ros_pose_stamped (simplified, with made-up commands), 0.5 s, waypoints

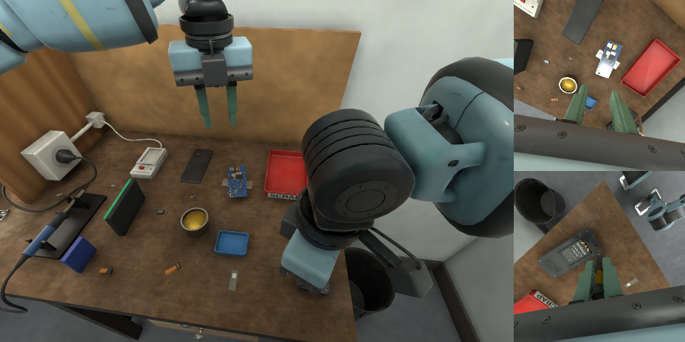R 376 -43 77, 0 1 -100, -91 42 0, 12. L 567 122 197, 0 0 -100, 35 -94 0, 32. Base. Head 8 45. Camera 235 11 411, 70 10 -71, 14 -99 0
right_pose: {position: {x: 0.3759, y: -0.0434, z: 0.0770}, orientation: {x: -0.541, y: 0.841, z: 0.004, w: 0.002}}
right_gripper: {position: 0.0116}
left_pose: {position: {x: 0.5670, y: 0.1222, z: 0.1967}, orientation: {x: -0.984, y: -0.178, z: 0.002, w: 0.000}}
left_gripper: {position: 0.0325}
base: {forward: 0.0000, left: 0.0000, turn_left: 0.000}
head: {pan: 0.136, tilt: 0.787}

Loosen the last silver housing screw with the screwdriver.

right_pose: {position: {x: 0.3761, y: -0.0450, z: 0.0730}, orientation: {x: -0.893, y: 0.450, z: 0.003, w: 0.000}}
right_gripper: {position: 0.0000}
left_pose: {position: {x: 0.5674, y: 0.1222, z: 0.1960}, orientation: {x: -0.984, y: -0.179, z: 0.002, w: 0.000}}
